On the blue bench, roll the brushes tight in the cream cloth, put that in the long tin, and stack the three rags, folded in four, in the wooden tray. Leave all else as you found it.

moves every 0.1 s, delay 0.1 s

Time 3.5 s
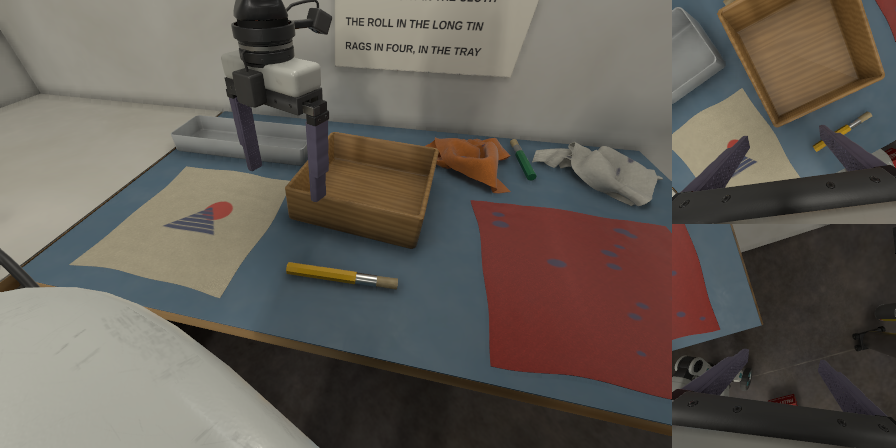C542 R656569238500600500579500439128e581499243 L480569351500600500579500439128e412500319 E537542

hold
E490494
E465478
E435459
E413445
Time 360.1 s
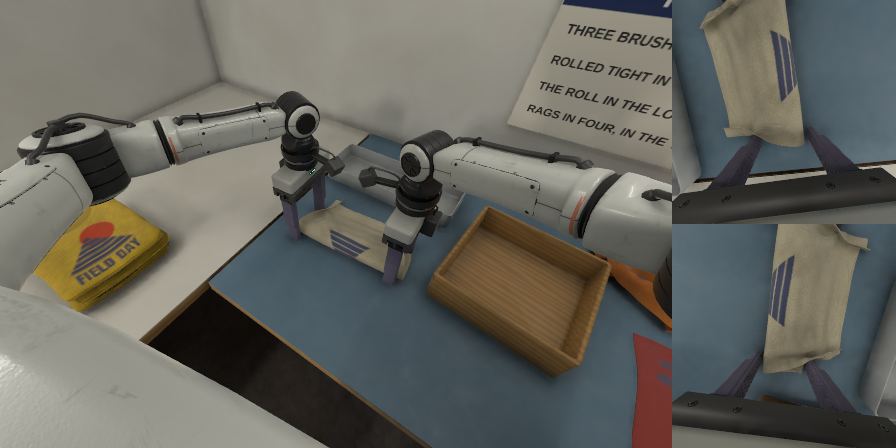C548 R532632338500600500554500584080e568543276 L484632368500600500446500416080e423557325 E525548

L500500500500500500495
R500500500500500500495
L500500500500500500495
R500500500500500500495
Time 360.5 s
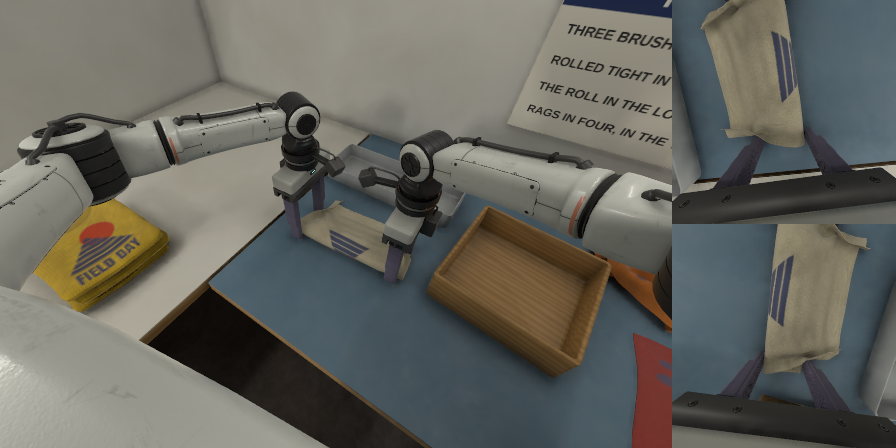C548 R532632338500600500554500584070e568543276 L484632368500600500446500416070e423557325 E525548

L500500500500500500495
hold
L500500500500500500497
hold
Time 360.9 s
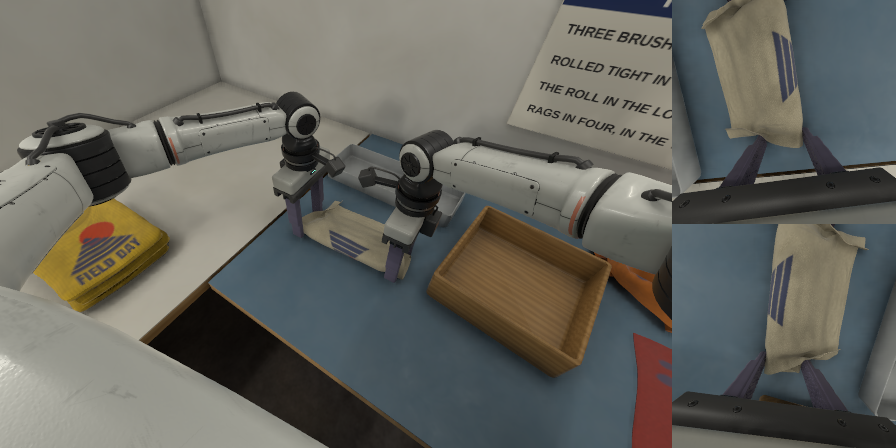C548 R532632338500600500554500584065e568543276 L484632368500600500446500416062e423557325 E525548

hold
R500500500500500500495 L500500500500500500495
R499500500
L500500499
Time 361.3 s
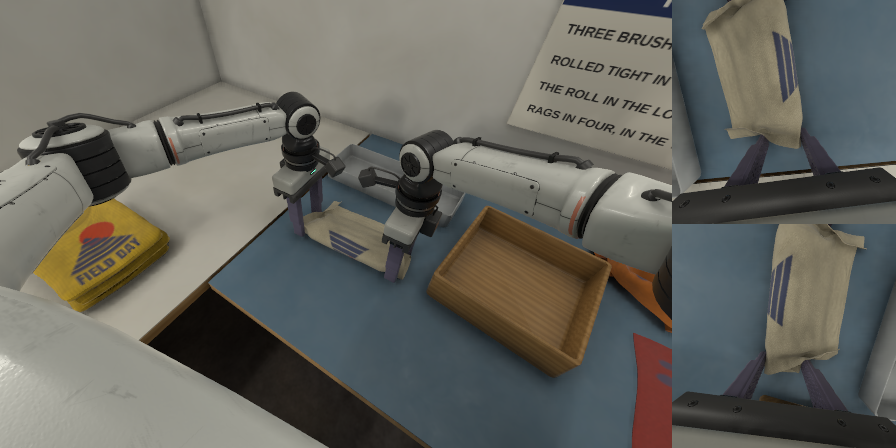C548 R532632338500600500554500584065e568543276 L484632368500600500446500416057e423557325 E525548

hold
L500500500
hold
hold
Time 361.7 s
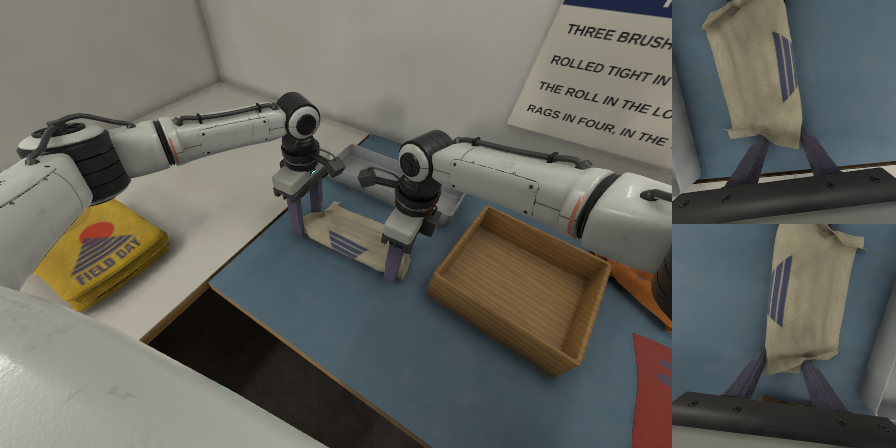C548 R532632338500600500554500584065e568543276 L484632368500600500446500416057e423557325 E525548

hold
R500500501500500500497
hold
hold
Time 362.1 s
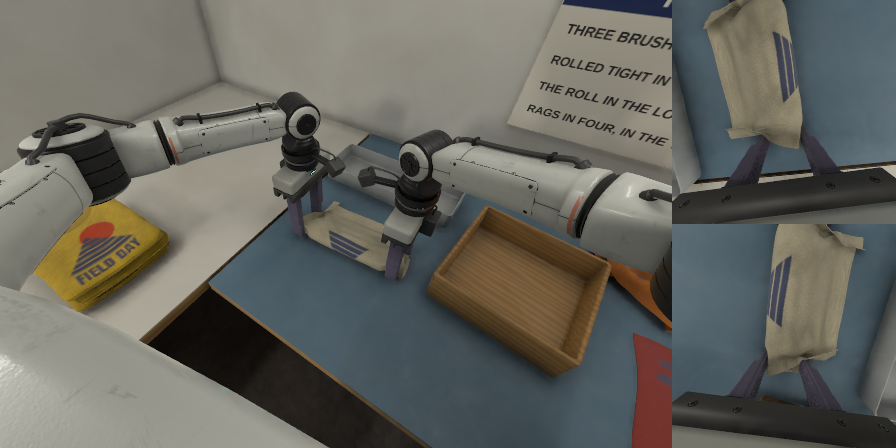C548 R532632339500600500554500584057e568544276 L484632368500600500446500416057e423557325 E525548

R500500500500500500495 L500500500500500500495
hold
R500500500500500500497 L501500499
L501500499500500500497
